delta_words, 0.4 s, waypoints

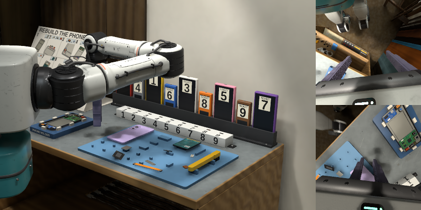R -190 574 1609, -1 100 1, -4 -1 100, 32. L -620 459 1490, 0 100 0, -100 0 -3, 128. Camera 639, 0 31 95, 100 -1 0

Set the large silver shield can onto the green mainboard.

R right 64 near 71 tipnear 1 cw 24 L right 0 tipaway 0
